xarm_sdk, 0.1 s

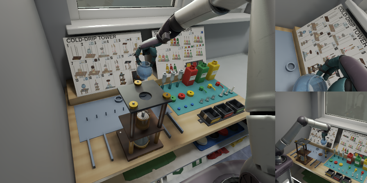R 668 -98 1037, 2 1 -100, 68 73 2, 44, tips 15 16 125, 24 76 125, 6 75 125, -10 41 57, -21 41 52. Base. Camera 93 226 1383, 69 -36 -63, -41 -91 6
arm.set_servo_cartesian([667.8, -98.2, 1037.3, 178.8, 0.2, 137.0])
arm.set_gripper_position(392)
arm.move_thumb(15.1, 16.3, 124.6)
arm.move_index(24.5, 75.6, 125.5)
arm.move_middle(6.0, 75.4, 125.3)
arm.move_ring(-9.5, 41.0, 57.2)
arm.move_little(-21.4, 40.5, 52.5)
base.move(0.0, 0.0, 0.0)

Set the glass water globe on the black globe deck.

arm.set_servo_cartesian([631.6, -76.8, 1089.3, 181.0, 0.4, 141.6])
arm.set_gripper_position(263)
arm.move_thumb(16.1, 37.3, 120.9)
arm.move_index(22.9, 65.5, 124.3)
arm.move_middle(6.0, 65.6, 122.9)
arm.move_ring(-10.0, 41.5, 56.7)
arm.move_little(-21.4, 41.3, 50.8)
base.move(0.1, -0.1, 0.0)
